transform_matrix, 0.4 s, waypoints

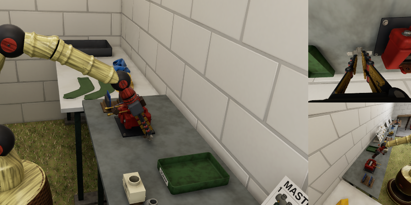R 426 -458 72, 30 -36 -88, 77 63 1, 15. Base. Camera -655 -839 757, 86 29 -43, 35 -93 7
matrix: -0.556 0.775 0.302 0.426 0.685 0.632 -0.361 -0.458 -0.470 0.006 -0.882 0.072; gripper: 0.015
base: 0.000 0.000 0.000

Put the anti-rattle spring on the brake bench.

matrix: -0.554 0.776 0.302 0.426 0.684 0.631 -0.366 -0.458 -0.474 0.004 -0.880 0.039; gripper: 0.030
